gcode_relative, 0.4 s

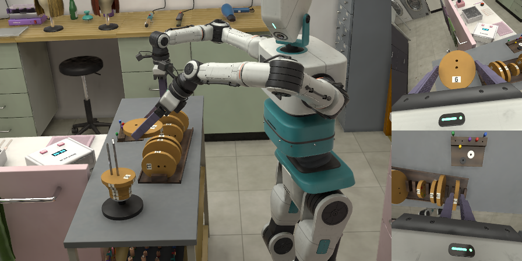R 448 -403 162, 0 0 -100, -33 -95 0, 20. L 591 79 296, 64 -31 -71, -44 -90 0, 112. Base. Camera 725 1531 994, -18 -88 -45, -97 23 -6

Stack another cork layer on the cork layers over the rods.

T1 G91 G1 X1.1 Y0.4 Z-10.8
T2 G91 G1 X53.2 Y-7.8 Z-0.2 A1.6 B0.6 C0.0 S99.0
